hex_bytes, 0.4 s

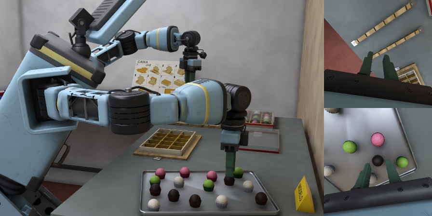R 196 410 1059, 0 100 0, 27 0 96, 35. L 127 287 1769, 0 100 0, 48 0 -88, 25. Base. Camera 458, 0 22 98, 100 -1 0

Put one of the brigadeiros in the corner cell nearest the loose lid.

7FC8058A6800800800ACC800800800800800800C53800800800
